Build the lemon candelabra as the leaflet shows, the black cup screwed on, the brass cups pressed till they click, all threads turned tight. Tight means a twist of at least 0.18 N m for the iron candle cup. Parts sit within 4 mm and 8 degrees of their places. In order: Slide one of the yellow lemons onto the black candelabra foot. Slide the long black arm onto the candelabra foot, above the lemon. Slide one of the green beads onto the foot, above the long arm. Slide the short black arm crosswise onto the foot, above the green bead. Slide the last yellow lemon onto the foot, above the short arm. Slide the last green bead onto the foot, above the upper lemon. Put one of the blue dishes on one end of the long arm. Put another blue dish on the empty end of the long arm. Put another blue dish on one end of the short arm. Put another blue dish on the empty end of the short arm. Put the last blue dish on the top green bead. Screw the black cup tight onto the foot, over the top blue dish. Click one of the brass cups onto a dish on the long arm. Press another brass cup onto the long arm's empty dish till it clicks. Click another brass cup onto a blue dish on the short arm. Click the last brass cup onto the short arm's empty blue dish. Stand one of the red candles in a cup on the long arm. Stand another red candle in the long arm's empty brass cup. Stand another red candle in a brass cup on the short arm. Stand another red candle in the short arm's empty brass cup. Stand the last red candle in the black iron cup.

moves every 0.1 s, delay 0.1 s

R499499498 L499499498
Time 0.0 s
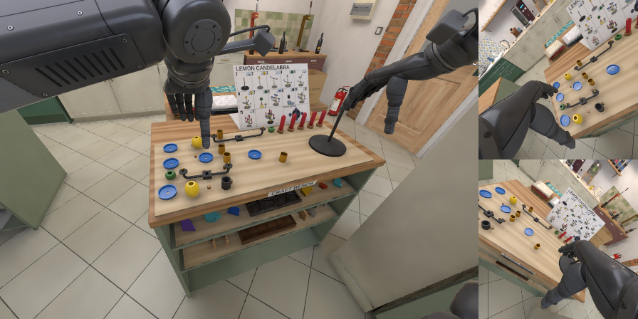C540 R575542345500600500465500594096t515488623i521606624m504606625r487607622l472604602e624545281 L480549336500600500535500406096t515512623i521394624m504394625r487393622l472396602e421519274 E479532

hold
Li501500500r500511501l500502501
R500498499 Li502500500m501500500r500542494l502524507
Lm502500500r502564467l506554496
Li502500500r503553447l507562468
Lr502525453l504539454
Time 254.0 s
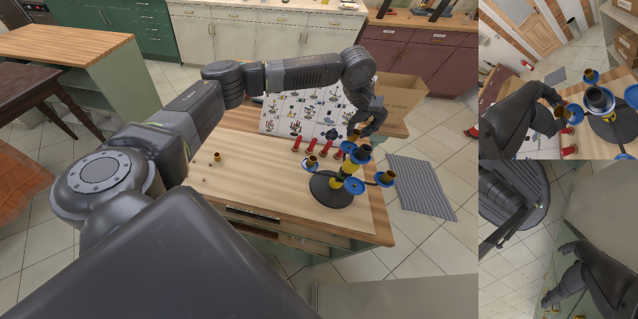C553 R560679190453549427542586530096t515488623i524605624m506606625r490540566l479539560e527621158 L591599350500600500400500499020t516474624i524439625m506439625r490458556l478458551e490559352 E544553

L500500501
hold
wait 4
L498499500
hold
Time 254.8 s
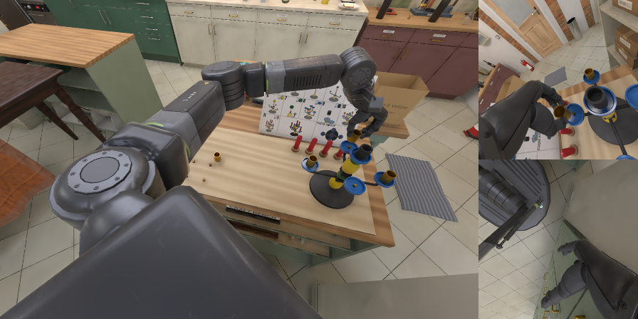C553 R560679190453549427542586530096t515488623i524605624m506606625r490540566l479539560e527621158 L591599350500600500400500499020t516474624i524439625m506439625r490458556l478458551e490560352 E544553

hold
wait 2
Lt500480494i498511496m500509496r500499500
hold
hold
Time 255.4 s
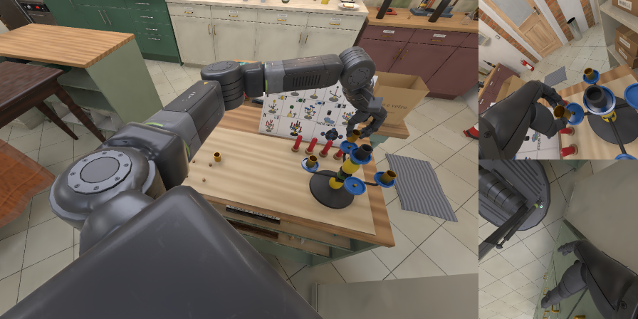C553 R560679190453549427542586530096t515488623i524605624m506606625r490540566l479539560e527621158 L591599350500600500400500499020t516474624i524439625m506439625r490458556l478458551e489560352 E544553

hold
L501501497498500501500
L502503495497500502500
L503505494496500502500
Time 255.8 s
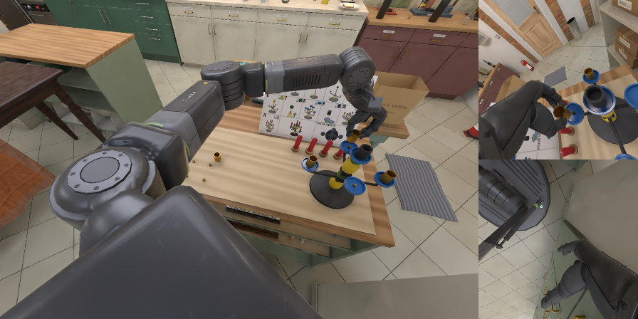C553 R560679190453549427542586530096t515488623i524605624m506606625r490540566l479539560e527621158 L591600349499600498400499499020t515474624i524439625m506439625r490457556l478458551e490560351 E544553

L503506495496500502500
L502507497e504502498
L500508499498500501500e501501499
L499510500e499502500
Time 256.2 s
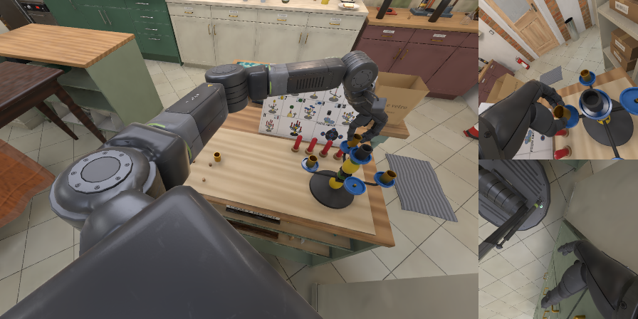C553 R560679190453549427542586530096t515488623i524605624m506606625r490540566l479539560e527621158 L592602347497600494400497499020t515474624i524439625m506439625r490457556l478458551e492561351 E544553

L499511500
hold
L500501500
L500500500
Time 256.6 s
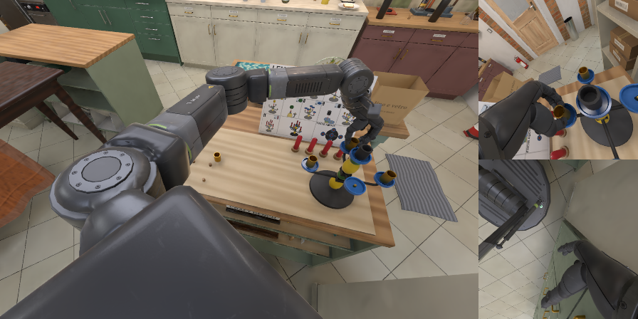C553 R560679190453549427542586530096t515488623i524605624m506606625r490540566l479539560e527621158 L592606347497600493400497499020t515474624i524439625m506439625r490457556l478458551e492562350 E544553

hold
hold
L500504500t504470489i497515494m499514494
L500508500t504467487i497517493m499516493
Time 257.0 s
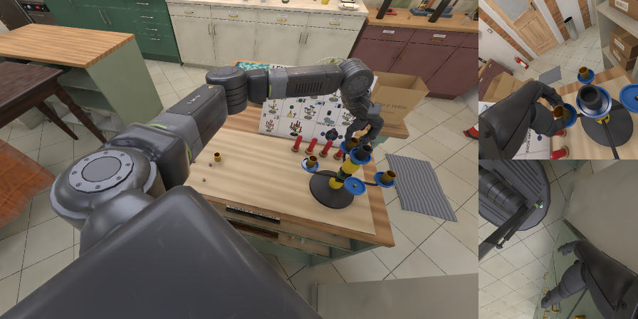C553 R560679190453549427542586530096t515488623i524605624m506606625r490540566l479539560e527621158 L592606347497600493400497499020t515474624i524439625m506439625r490457556l478458551e492562350 E544553

L500511500t504465486i497518493m499517493
L499513501
Li497518493
L499512501500500501500
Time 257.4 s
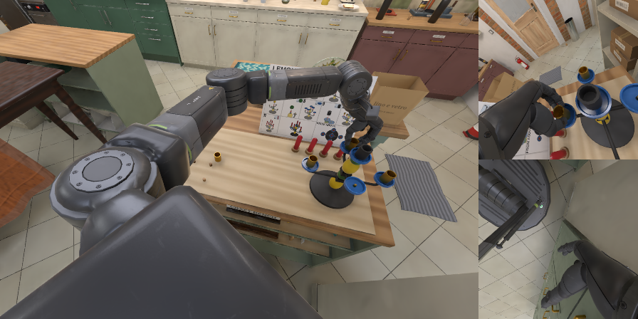C553 R560679190453549427542586530096t515488623i524605624m506606625r490540566l479539560e527621158 L592607348498600493400498499019t515474624i524440624m506440625r490457556l478458551e492563351 E544553

hold
hold
L499506500t503472491i497512496m500513494
L499500500t501490498i499504499m500505498
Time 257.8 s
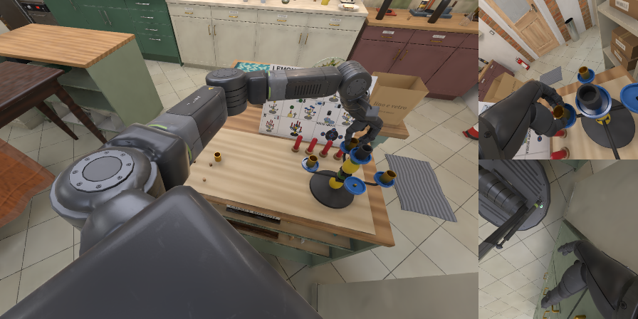C553 R560679190453549427542586530096t515488623i524605624m506606625r490540566l479539560e527621158 L592607348498600494400498499019t515474624i524441624m506440625r490457556l478458551e492563351 E544553

L500497500t500501500i500499500m500499500
L500494501t500501500
L500487501t500501500i500498500m500498500
L497479502t500501500i500498500m500498500
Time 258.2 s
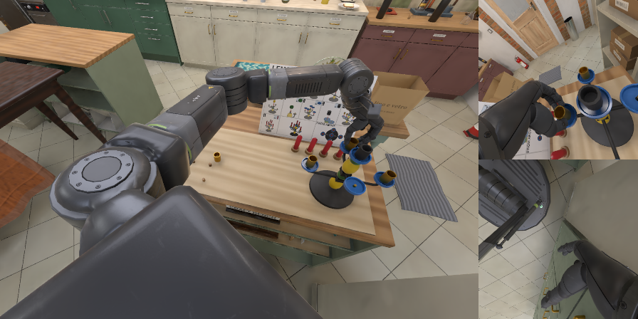C553 R560679190453549427542586530096t515488623i524605624m506606625r490540566l479539560e527621158 L592604347497600493400497499024t515477624i524438625m506438625r490457556l478458551e492562350 E544553

L484477504500501500500t500504500i500494500m500493500r500501501l500501501
L468480507500502500500t500507500i500489500m500489500r500500503
L453491509500505500500t500504500m500490500r500501504l500501504
L446503509501507500500r500500505l501503505e448502511
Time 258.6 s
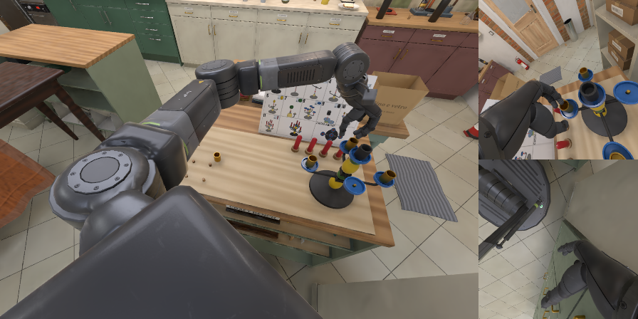C553 R560679190453549427542586530096t515488623i524605624m506606625r490540566l479539560e527621158 L581597350497600494400497502038t514482624i524429625m506428625r490458558l478459552e481560354 E544553

L443512508501507500500i499497500r500502506l501502506e445505508
L443515508500508500500t501499500r500500504e444506504
L444516507500508500500l500499503
L444516507500508500500r500500502l500500502
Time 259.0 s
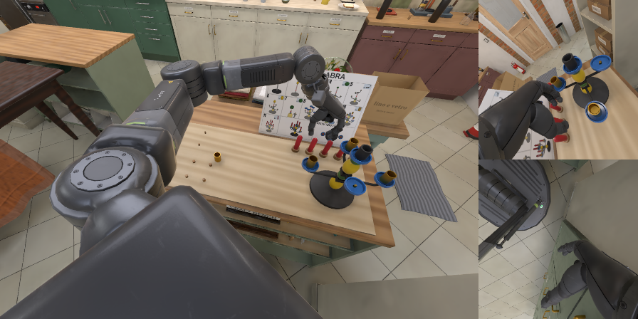C553 R560679190453549427542586530096t515488623i524605624m506606625r490540566l479539560e527621158 L562602353497600495401498511040t515481624i524426625m506426625r490459564l479461558e465561356 E544553

L444516507501508500500
L445516508501508500500
L445515508500508500500r500501501
L445516508500508500500
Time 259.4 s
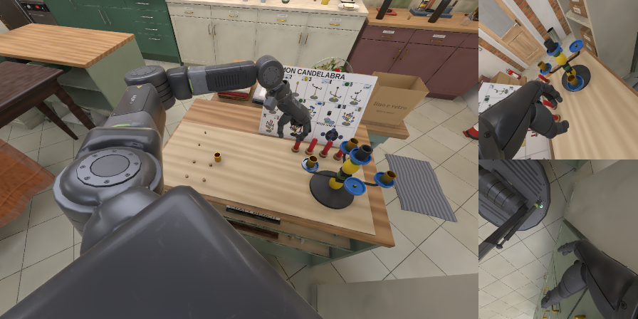C553 R560679190453549427542586530096t515488623i524605624m506606625r490540566l479539560e527621158 L536609356498600497403498523040t515481624i523426625m506426625r490459566l479461559e439563353 E544553

L444516508500508500500
L445516508501508500500
L445516508501508500500
L446516508500507499500
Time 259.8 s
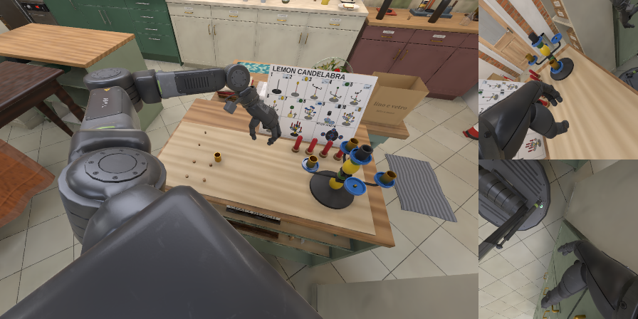C553 R560679190453549427542586530096t515488623i524605624m506606625r490540566l479539560e527621158 L514616360498600499406499534040t515481624i523426625m506426625r490460566l479461559e421560345 E544553

L446517508500507500500
L447518508501508500500
L449521507501508500500
L451524507500507500500
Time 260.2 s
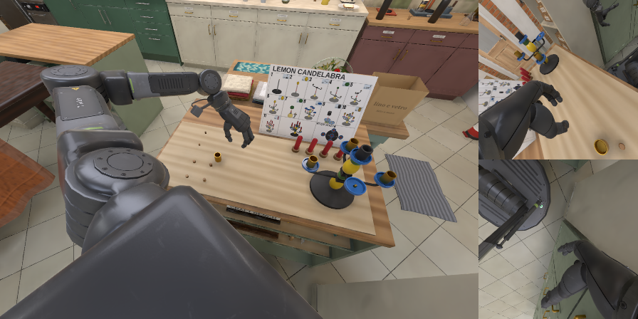C553 R561679190453549427542586530096t515488623i524605624m506606625r490540566l479539560e528621158 L492623363500600500410500543040t515481624i523426625m506426625r490460566l479461559e410554337 E544553

L457528507500506500500
L465529505500504500500
L478523504
L488516502500501500500
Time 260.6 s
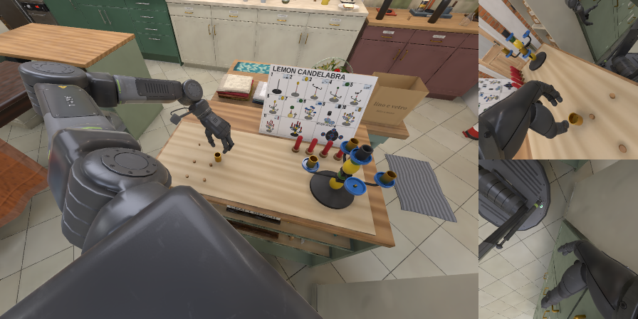C553 R561679190453549427542586530096t515488623i524605624m506606625r490540566l479539560e528621158 L478633365500600500412500548040t515481624i523426625m506426625r490460566l479461559e407552335 E544553

L496509501
L501505500
hold
hold
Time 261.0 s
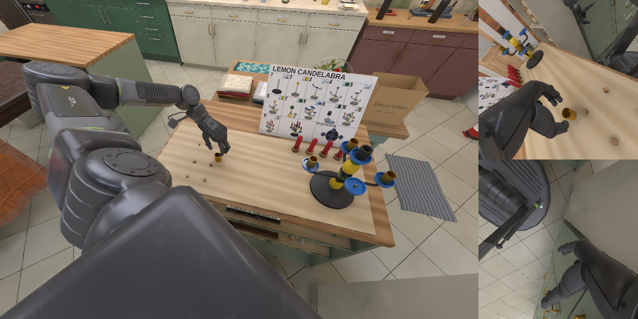C553 R561679190453549427542586530096t515488623i524605624m506606625r490540566l479539560e528621158 L476637365500600500413500549040t515481624i523426625m506426625r490460566l479461559e407553335 E544553

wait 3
L502499500
L503499500
hold
hold
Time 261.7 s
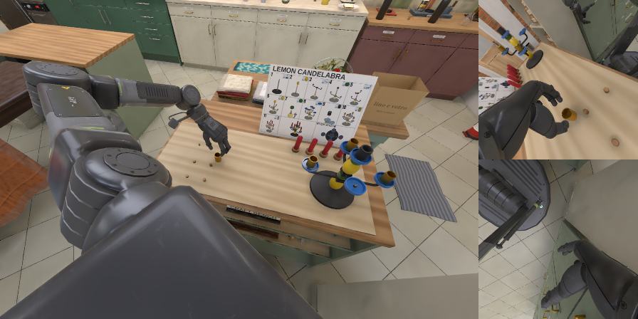C553 R561679190453549427542586530096t515488623i524605624m506606625r490540566l479539560e528621158 L477637365500600500413500549040t515481624i523426625m506426625r490460566l479461559e407553335 E544553

hold
L502505500t500497500i500501500m501502500
L501512501m500501500
L501518500t500490499i500504500m500504499r500500498l500499499
L501519500t500497500m500504500r499500500l500499500
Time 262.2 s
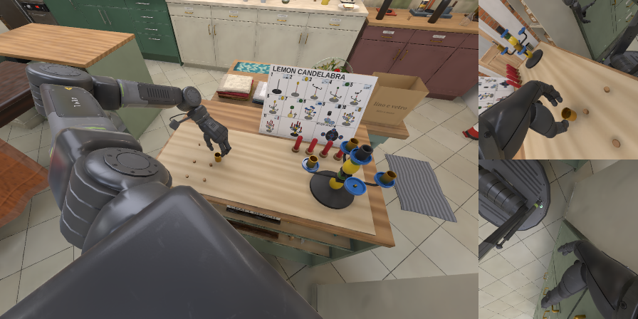C553 R561679190453549427542586530096t515488623i524605624m506606625r490540566l479539560e528621158 L477640365500600500413500549037t515479624i523426625m506427625r490460566l479461559e408555336 E544553

L501516500t500496500i500504500
L501510500t500503501i500504501m500503501r500500501
L501504500t500502500m500504500
Li500504500m500505500
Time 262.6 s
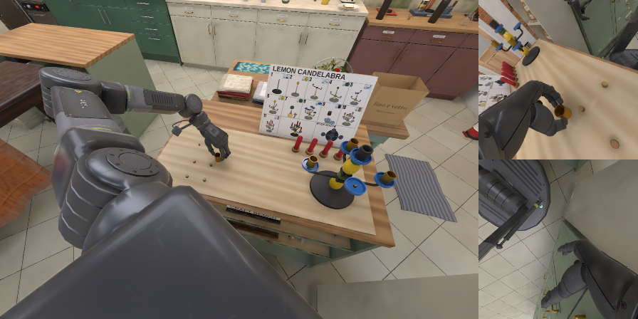C553 R561679190453549427542586530096t515488623i524605624m506606625r490540566l479539560e528621158 L477645365500600500413500549029t515475624i523431625m506431625r490460566l478460559e409556337 E544553

Li500506500m500505500
Li500506499m500505500
Li500506500m500505500
Li500506500m500505500
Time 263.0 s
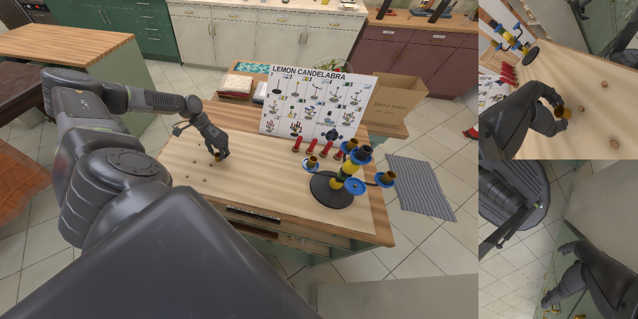C553 R561679190453549427542586530096t515488623i524605624m506606625r490540566l479539560e528621158 L477646365500600500413500549024t515477624i524437625m506438625r490460566l478460559e410557337 E544553

Li501500500m500505500
Lt500494499i500502499m500502499
Lt501484497i499505498m500504498r500500498l501500498
L501497500t501481496i498508498m500505497r500500497
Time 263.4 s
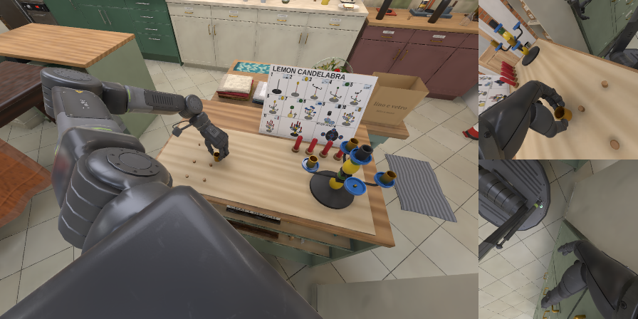C553 R561679190453549427542586530096t515488623i524605624m506606625r490540566l479539560e528621158 L477646365500600500413500549023t515477624i524439625m506440626r490460566l478460559e410557337 E544553

L502489500t501484496i498508497m500507496l501500497
L505480499t501484496i498510497m499509496r500500497
L514470494r500500497l500500498
L525464488t502482496l500500498
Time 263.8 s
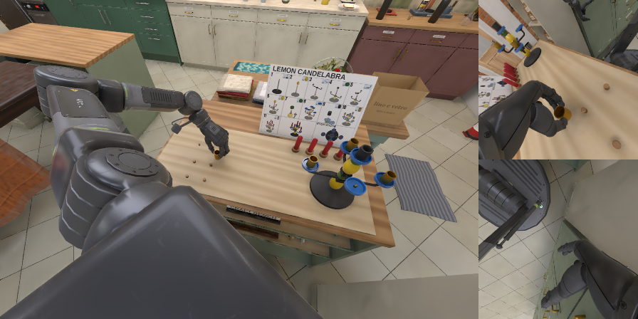C553 R561679190453549427542586530096t515488623i524605624m506606625r490540566l479539560e528621158 L479639364500600500413500549020t515475624i524440625m506440625r490460562l479460556e408554336 E544553

L537463483t502479494i498511496m500510496r500500497l500500498
L544466480t502477494i498512496l500499498
L548470477t502477493m500511495r500499497l500499498
L550472477l500499498
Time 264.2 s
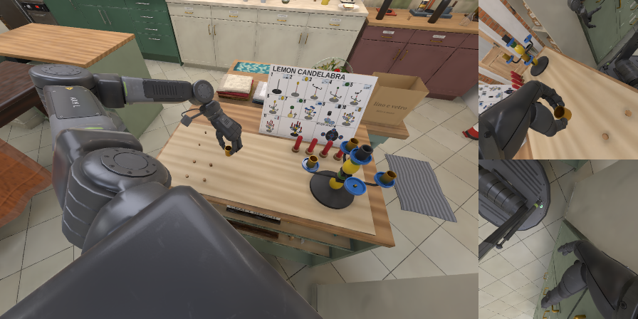C553 R561679190453549427542586530096t515488623i524605624m506606625r490540566l479539560e528621158 L492627358500600500413500549020t515475624i524440626m506440625r490460559l479460554e409554337 E544553

L551472477r500499498l500499498e521509516
L550472477e527509518
L550472476r499499499l500499499e531508519
L550474476e533508519
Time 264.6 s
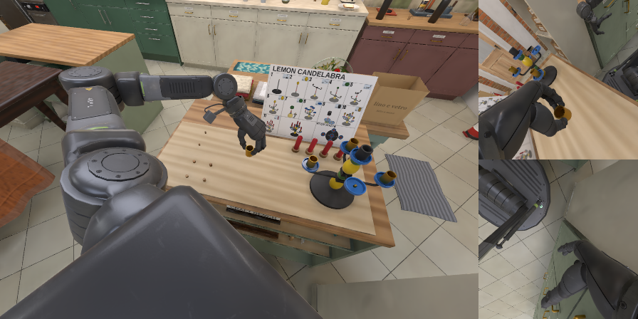C553 R561679190453549427542586530096t515488623i524605624m506606625r490540566l479539560e528621158 L514615347500600500413500549020t515475624i524440626m506440625r490459557l478458551e420559345 E544553

L550473477
L550473476r500499499
L550473476
L550474476
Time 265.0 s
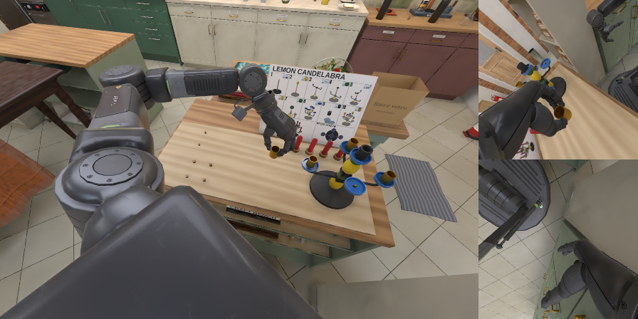C553 R560679190453549427542586530096t515488623i524605624m506606625r490540566l479539560e527621158 L530606339500600500413500549020t515475624i524440626m506440625r490458556l478458551e432561350 E544553

L550476477
L551479476
L553484475
L554489475e560495502
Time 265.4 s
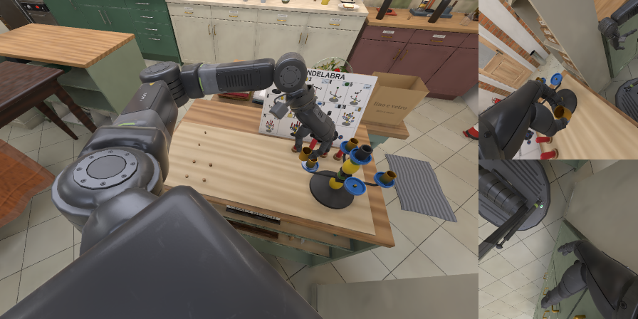C553 R560679190453549427542586530096t515488623i524605624m506606625r490540566l479539560e527621158 L553596328500600500413500549020t515475624i524440626m506440625r490458556l478458551e459562356 E544553

L555496474e559496498
L554501475e556497494
L549506476e550501491
L542508480e543504489
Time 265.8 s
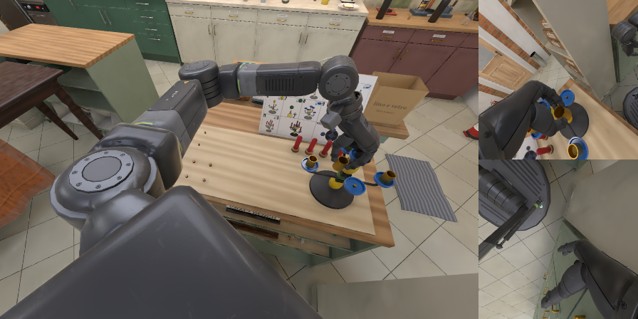C553 R560680190453549427542586530096t515488623i524605624m506606625r490540566l479539560e527621158 L574596318499600500413500549020t515475624i524440626m506440625r490458556l478458551e481561354 E544553

L530507486e530504491
L519506492
L509503497
L503502499
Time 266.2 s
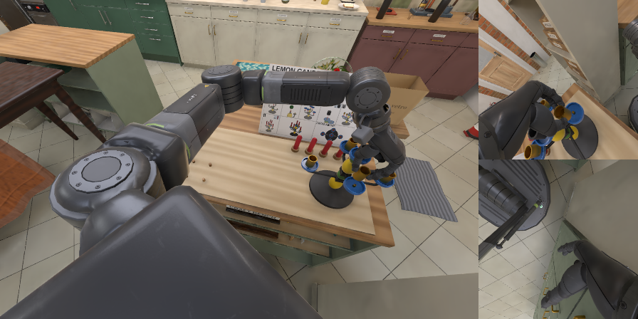C553 R560679190453549427542586530096t515488623i524605624m506606625r490540566l479539560e527621158 L583599314500600500413500549020t515475624i524440626m506440625r490458556l478458551e490562351 E544553

hold
L500501501
hold
hold
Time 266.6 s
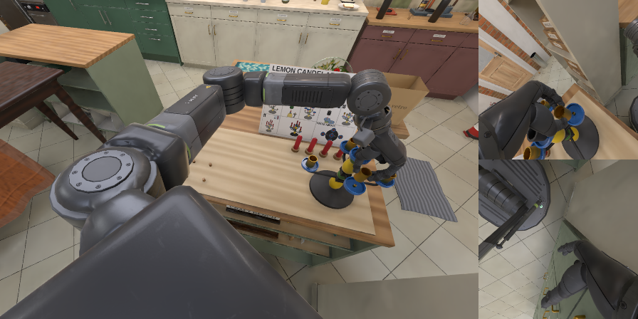C553 R560679190453549427542586530096t515488623i524605624m506606625r490540566l479539560e527621158 L583599314500600500413500549020t515475624i524440626m506440625r490458556l478458551e490562351 E544553

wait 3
L499499501
L498499501
hold
hold
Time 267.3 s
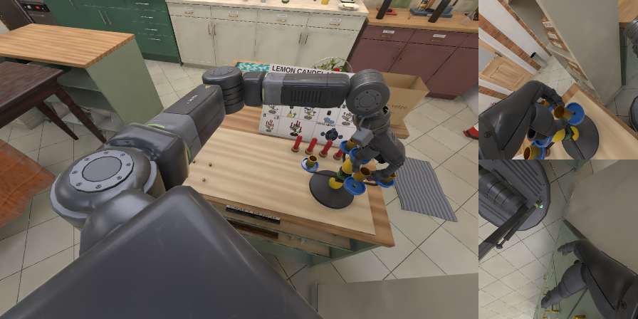C553 R560679190453549427542586530096t515488623i524605624m506606625r490540566l479539560e527621158 L582599314500600500413500549020t515475624i524440626m506440625r490458556l478458551e490562351 E544553

hold
L500501497499500501500
L499503494498500501500
L499505494497500501500
L499506495497500500500
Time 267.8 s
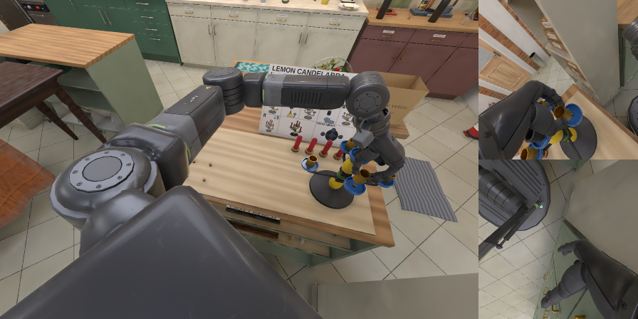C553 R560679190453549427542586530096t515488623i524605624m506606625r490540566l479539560e527621158 L582600312499600498413500549019t515475624i524440626m506440625r490458556l478458551e490563351 E544553

L499507498
L499508499
L500510500
L500510500
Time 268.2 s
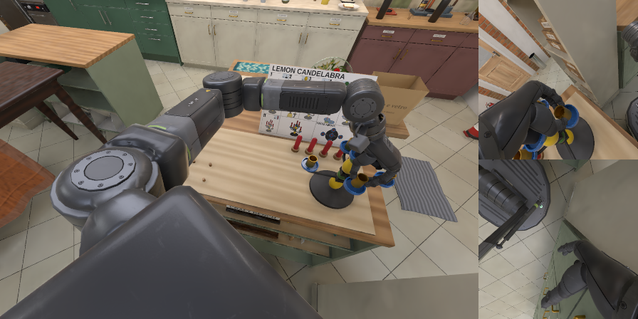C553 R560679190453549427542586530096t515488623i524605624m506606625r490540566l479539560e527621158 L582603311499600496413501549019t515475624i524440626m506440625r490458556l478458551e489565351 E544553

L500507500
hold
hold
L500505501t503473491i498515494m499513494
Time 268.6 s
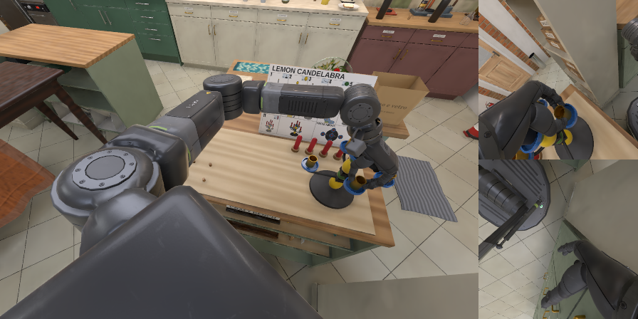C553 R560679190453549427542586530096t515488623i524605624m506606625r490540566l479539560e527621158 L582606311500600496413501549019t515475624i524440626m506440625r490458556l478458551e489567351 E544553

L500509501t504466487i497519492m499516492
L500511501t504465486m499517492
L500513501t504464485
hold
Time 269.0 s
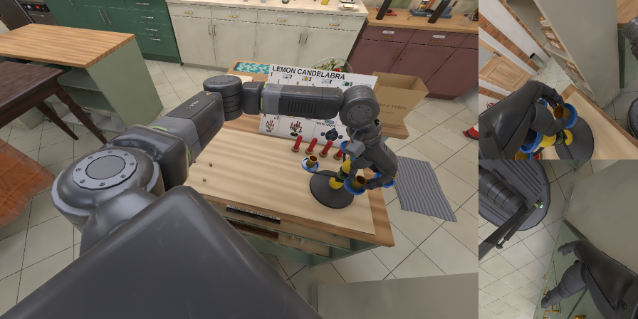C553 R560679190453549427542586530096t515488623i524605624m506606625r490540566l479539560e527621158 L583606311500600496413502549018t515474624i525441625m505441625r490458556l478458551e490567351 E544553

Lm500516492
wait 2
L499505501t501481495i497509497m500509496
L499500500t499500500i499500500m499500500
L499497500t500501500i500499500m499499500
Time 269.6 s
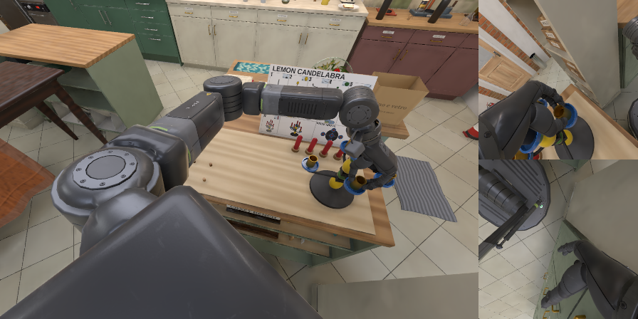C553 R560679190453549427542586530096t515488623i524605624m506606625r490540566l479539560e527621158 L583607312500600496413502549019t515474624i525440625m506441625r490458556l478458551e490567351 E544553

L500494501t500501500i500499500m499499500
L500488501t500501500i500498500m500498500
L500479501t500502500i500498500m500498500
L500467503500497500500t500507500i500489500m500490500r500500503l501502502
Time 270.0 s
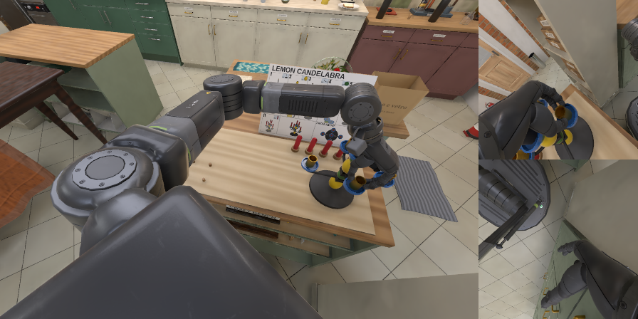C553 R560679190453549427542586530096t515488623i524605624m506606625r490540566l479539560e527621158 L582603311499600496413501549024t515477624i525437626m505438625r490458556l478458551e490565351 E544553

L500460507500494500500t500501500i499494500m501494500r500501504l500501503e499475504
L501459518501488500500t500501500i499494500m501494500r500503505l501502506e495473505
L502466531501484500500t500497500m501498500r500502506
L507479543501481500500t500497500l500500503
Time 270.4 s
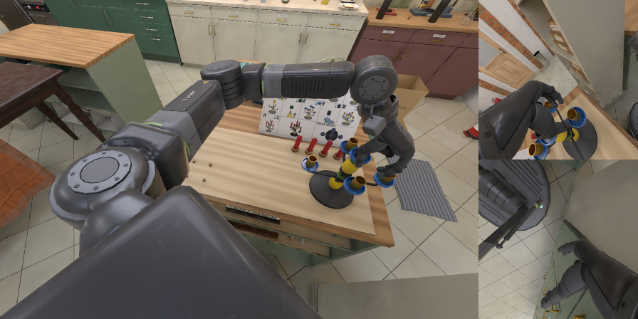C553 R560679190453549427542586530096t515488623i524605624m506606625r490540566l479539560e527621158 L582589316500600497408501539034t515480624i524430626m506431625r490460561l479460555e488556353 E544553

L514491550500481500500m500499500r500499503l500500502
L520499551500481500500r500500502l500500502
L524500550501481500500r500500502l501501502
L526501549502481500500
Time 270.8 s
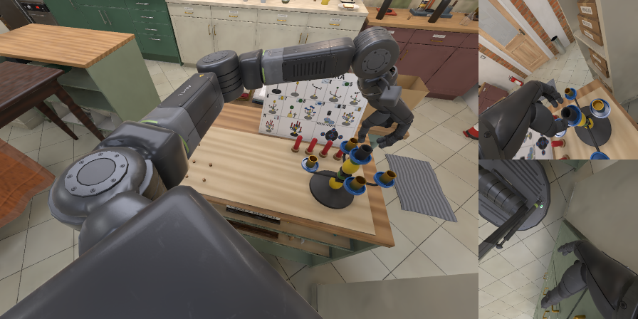C553 R560679190453549427542586530096t515488623i524605624m506606625r490540566l479539560e527621158 L588585335501600497401501513033t515477624i524429626m506430625r490460565l479460559e490554352 E544553

L527504548501481501500e519492492
L525512545501481500500
L523521542502480500500
L519533535502480500500
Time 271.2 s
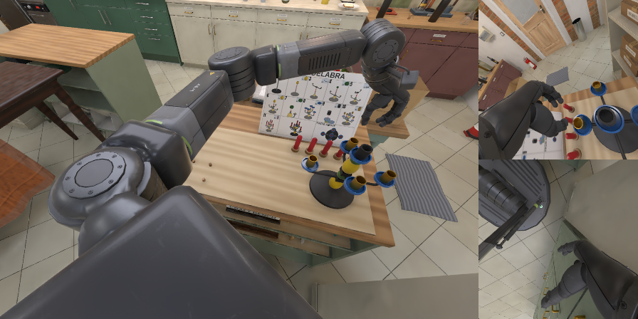C553 R560679190453549427542586530096t515488623i524605624m506606625r490540566l479539560e527621158 L598588353500600498401500487032t515477624i524429626m506430625r490460566l479461560e498552348 E544553

L515542528501481500500
L511550520501481500500
L507553513501482500500
L504549508501485500500
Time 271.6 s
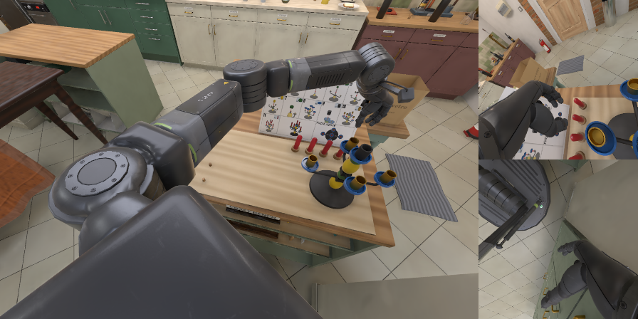C553 R560679190453549427542586530096t515488623i524605624m506606625r490540566l479539560e527621158 L603602363500600499407499464032t515477624i524429626m506430625r490460566l479461560e503558345 E544553

L503543506501489500500e508516492
L502531504501494500500
L501522503
L500512502
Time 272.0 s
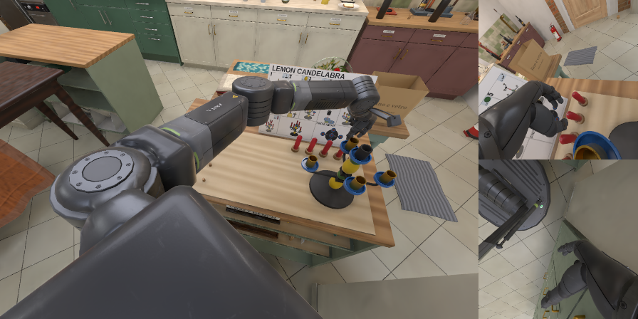C553 R560679190453549427542586530096t515488623i524605624m506606625r490540566l479539560e527621158 L605620366500600499414499449032t515477624i524429626m506430625r490460566l479461560e507566342 E544553

L500506502
L500501501
hold
hold
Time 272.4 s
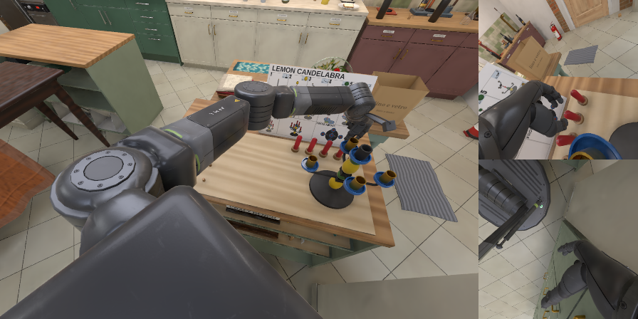C553 R560679190453549427542586530096t515488623i524605624m506606625r490540566l479539560e527621158 L605623367500600500414500449032t515477624i524429626m506430625r490460566l479461560e507566341 E544553

L499508500500499500500t500498500i500503500m500502500
L498517500t500496499i499503499
L498526500t500498500i500502500
L499528501t500497499i500503499m500502499
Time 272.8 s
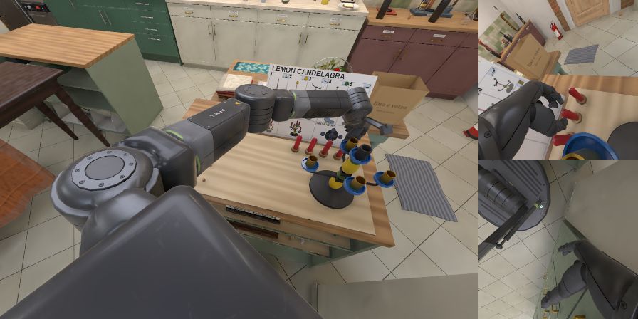C553 R560679190453549427542586530096t515488623i524605624m506606625r490540566l479539560e527621158 L605629367500600500414499449027t515474624i524432625m506431625r490460566l479461560e507569340 E544553

L500522500t501494499i500504499m500503499r500500498l500500498
L500513500t500497500i500504500m500505500r499500500l499500500
L500504500t500493501i500508501m500509501r500500501l500500501
Lt499501501i500500501m500499501r500500501l500500501
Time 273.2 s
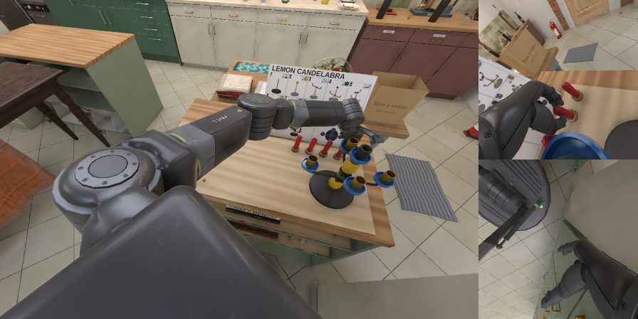C553 R560679190453549427542586530096t515488623i524605624m506606625r490540566l479539560e527621158 L605635367500600500414499449019t515470624i524436625m506436625r490460566l478461559e508573339 E544553

Lt500494499i499503499m500502499r500500499l501500499
Lt501490497i499503498m500504497r500500497l501500497
Li499505498m500507498
Lt500493498i500504499m500505499r500500497l501500497
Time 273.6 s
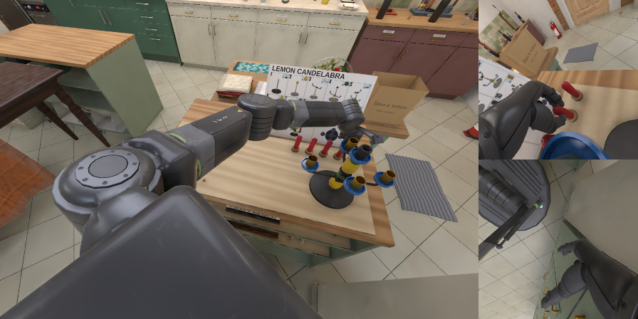C553 R560679190453549427542586530096t515488623i524605624m506606625r490540566l479539560e527621158 L605635367500600500414499449014t515467624i523438625m506437625r490460564l479461558e508573339 E544553

L499498500t500492498i500505499m500505499r500500497
L499496500l500500498
L500490501i499504499r500500497l500500498
L500483500l500500498
